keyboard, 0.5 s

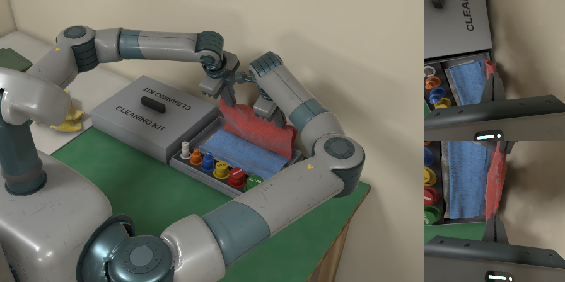R 198 910 1155, 25 91 35, 53 -42 74, 2. L 59 910 1254, 25 91 34, 53 -42 74, 2. Base. Camera 1048, 0 65 76, 100 0 0

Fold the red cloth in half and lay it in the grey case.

R> a14 f23 s18 x1 L> a13 f24 s19 x1
